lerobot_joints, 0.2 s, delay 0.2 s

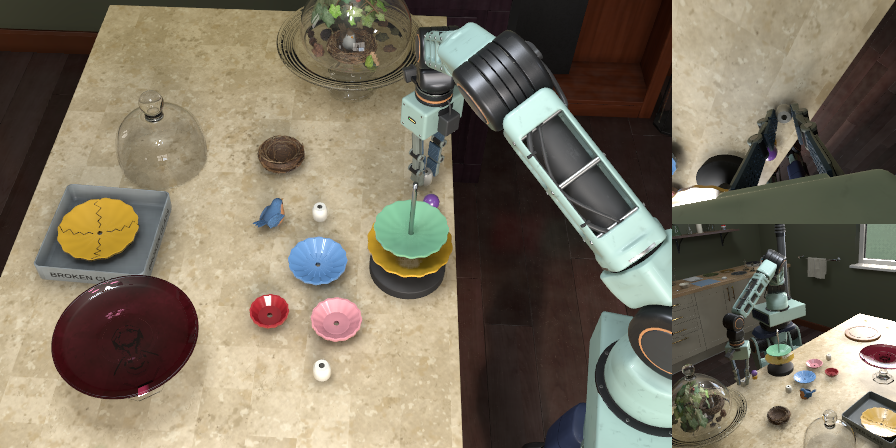R joints 28 55 -36 82 36 54 -37, 400 -447 35, 0 -1 -100, -59 -81 1, 26. Torso joints 441. Base. Camera 304 623 1143, 16 -62 -77, -97 -24 0
{"j1.pos": 28.0, "j2.pos": 55.3, "j3.pos": -35.7, "j4.pos": 82.3, "j5.pos": 36.0, "j6.pos": 53.9, "j7.pos": -37.3, "grip.pos": 19, "t1.pos": 440.9, "forward.pos": 0.0, "left.pos": 0.0, "turn_left.pos": 0.0}

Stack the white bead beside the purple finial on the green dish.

{"j1.pos": 26.9, "j2.pos": 52.9, "j3.pos": -37.2, "j4.pos": 82.7, "j5.pos": 35.1, "j6.pos": 56.1, "j7.pos": -36.8, "grip.pos": 14, "t1.pos": 440.4, "forward.pos": 0.0, "left.pos": 0.0, "turn_left.pos": 0.0}
